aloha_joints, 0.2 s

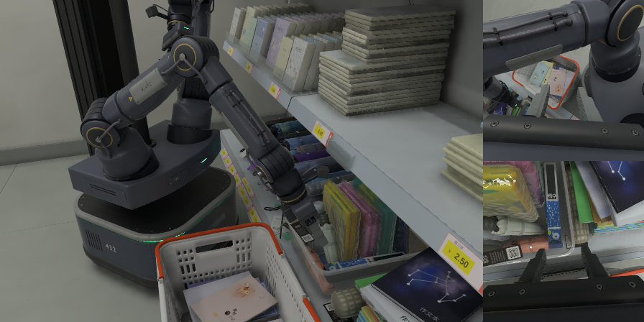R joints -26 64 -36 81 52 25 101, 644 -101 207, 41 20 -89, 66 -73 14, 55. L joints -39 -16 25 121 4 54 124, 180 -35 558, 21 -58 -79, -85 29 -43, 42. Torso joints 32. Camera 939 -883 829, -49 75 -45, 85 52 -5
[-0.672, -0.285, 0.434, 2.116, 0.064, 0.944, 2.169, 0.39, -0.455, 1.119, -0.629, 1.407, 0.916, 0.433, 1.766, 0.50, 0.032]

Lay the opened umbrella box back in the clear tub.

[-0.672, -0.284, 0.435, 2.115, 0.063, 0.944, 2.170, 0.39, -0.455, 1.107, -0.632, 1.419, 0.912, 0.437, 1.762, 0.50, 0.032]
